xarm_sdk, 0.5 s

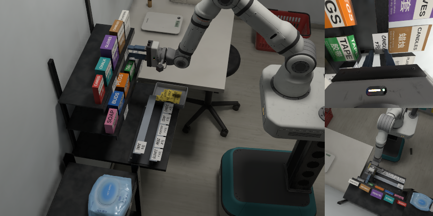R 740 -78 301, 99 -10 0, 0 0 100, 31. Camera 487 1201 1446, 6 -65 -76, -100 -9 0
arm.set_servo_cartesian([739.9, -78.2, 300.8, 90.2, 0.2, 84.1])
arm.set_gripper_position(243)

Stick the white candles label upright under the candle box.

arm.set_servo_cartesian([745.3, -48.2, 295.1, 89.8, 0.1, 84.0])
arm.set_gripper_position(247)
